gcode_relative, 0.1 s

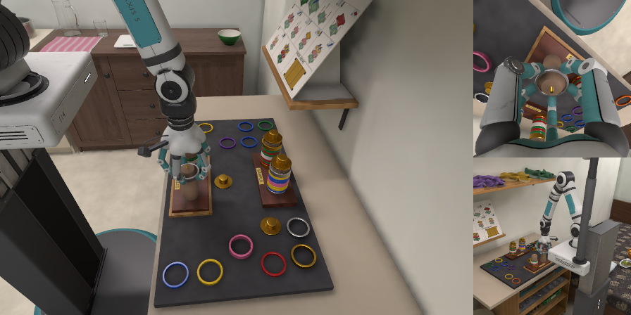R 414 -54 953, 0 0 -100, 32 95 0, 54, tips 0 -35 146, 33 -11 146, 20 28 146, -21 29 146, -34 -12 146. Base. Camera 473 -573 1464, 10 73 -67, 99 -11 3

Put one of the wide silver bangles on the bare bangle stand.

G91 G1 X0.2 Y0.0 Z-15.0 A0.0 B0.0 C0.0 S39.6
